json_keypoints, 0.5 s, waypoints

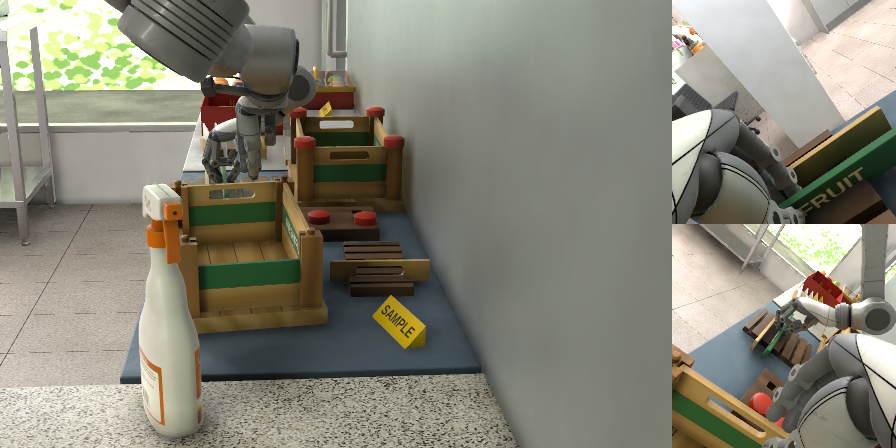R 476 -57 958, 2 10 -100, 8 99 10, 13, tips 16 36 134, 26 65 136, 7 65 135, -11 45 68. L 489 315 836, -17 2 -98, 98 -12 -17, 4, tips 17 -40 134, 26 -60 136, 7 -61 135, -11 -44 71. Base. Camera 229 -1401 1336, 26 91 -33, 96 -27 1
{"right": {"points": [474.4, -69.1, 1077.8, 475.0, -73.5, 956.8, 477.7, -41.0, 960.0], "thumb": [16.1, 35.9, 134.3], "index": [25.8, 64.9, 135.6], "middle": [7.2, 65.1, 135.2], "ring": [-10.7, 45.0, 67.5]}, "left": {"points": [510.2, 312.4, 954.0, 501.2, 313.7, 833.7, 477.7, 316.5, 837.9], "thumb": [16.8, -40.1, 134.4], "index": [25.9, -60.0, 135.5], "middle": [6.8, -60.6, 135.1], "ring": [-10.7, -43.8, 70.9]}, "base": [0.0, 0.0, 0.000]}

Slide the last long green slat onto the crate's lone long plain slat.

{"right": {"points": [571.5, -150.0, 1069.6, 570.5, -156.6, 948.7, 575.9, -123.7, 951.5], "thumb": [16.1, 35.5, 134.3], "index": [25.7, 64.1, 135.6], "middle": [7.1, 64.7, 135.2], "ring": [-10.6, 43.7, 71.3]}, "left": {"points": [509.6, 311.3, 993.1, 499.3, 312.7, 873.1, 479.2, 315.2, 876.6], "thumb": [18.8, -57.1, 127.4], "index": [23.8, -50.1, 132.4], "middle": [5.8, -52.2, 130.8], "ring": [-10.6, -43.8, 64.8]}}
